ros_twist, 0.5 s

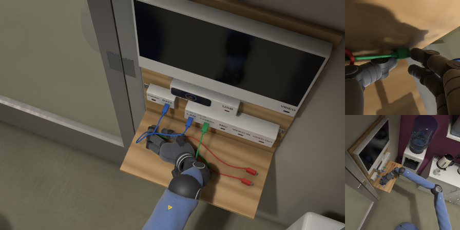R 817 388 26, -36 76 -54, -91 -16 39, 18, tips 0 -20 176, 15 21 178, -15 21 178. Base. Camera 804 -199 1398, 4 43 -90, 100 -8 1

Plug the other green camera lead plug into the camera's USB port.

twist: {linear: {x: 0.000, y: -0.001, z: -0.006}, angular: {x: 0.00, y: 0.00, z: 0.00}}
gripper: {position: 0.000}
thumb: {thumb_x: 0.000, thumb_y: 0.052, thumb_z: -0.022}
index: {index_x: 0.000, index_y: -0.040, index_z: -0.015}
middle: {middle_x: 0.000, middle_y: -0.041, middle_z: -0.016}
cmd_vel: {linear: {x: 0.000, y: 0.000}, angular: {z: 0.000}}
